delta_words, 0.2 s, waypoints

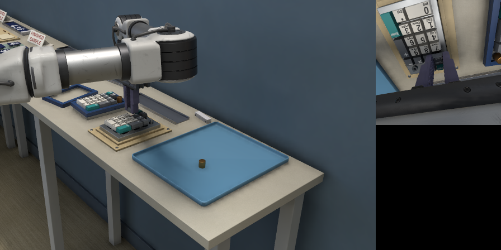R -138 537 1165, 0 100 0, -66 0 75, 17. Base. Camera 593, 1 45 89, 100 -3 0

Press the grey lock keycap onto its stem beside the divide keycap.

R right 1 down 2 near 1 tipaway 0 close 3 B499500500
